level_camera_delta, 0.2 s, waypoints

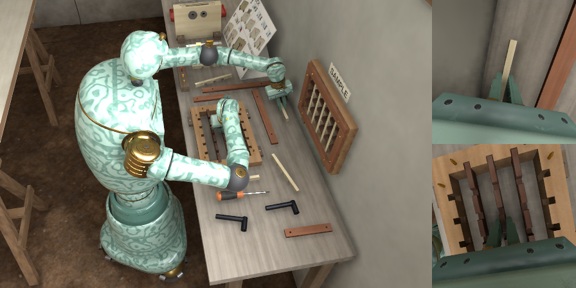R 37 1169 1069, -7 93 37, 98 0 18, 11. L 309 1177 1212, 27 95 -16, -95 24 -19, 11. Base. Camera 1196, 1 76 64, 100 -1 0

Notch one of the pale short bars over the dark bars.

R500501500499500500489 L500501500500500500489 B500500500
